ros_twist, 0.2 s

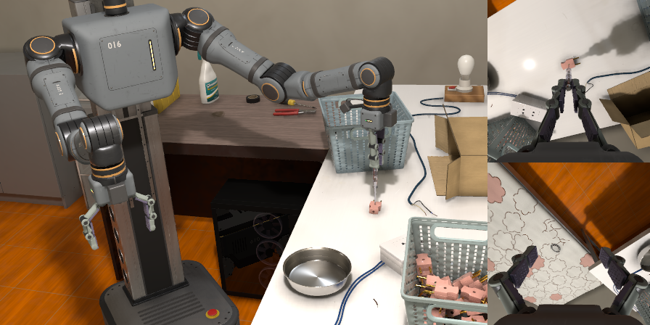R 641 -217 191, 0 0 -100, 0 100 0, 106. L 595 457 149, 0 0 -100, -41 91 0, 11. Camera 1676 -406 806, -82 38 -42, 45 89 -9

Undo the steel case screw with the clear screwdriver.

right_twist: {linear: {x: 0.000, y: 0.000, z: 0.000}, angular: {x: 0.00, y: 0.00, z: 0.00}}
right_gripper: {position: 0.106}
left_twist: {linear: {x: -0.006, y: 0.005, z: 0.000}, angular: {x: 0.03, y: 0.02, z: 2.19}}
left_gripper: {position: 0.002}
